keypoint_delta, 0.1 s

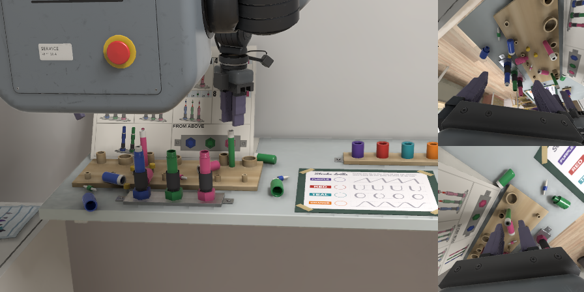R 14 484 1581, -5 100 -2, 58 1 -81, 32. L -290 426 1521, 38 88 -28, 72 -9 69, 94. Base. Camera 621, -1 33 94, 100 4 0

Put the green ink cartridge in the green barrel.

R489505504512500505513499506 L466504530509492497534476473 B500500500
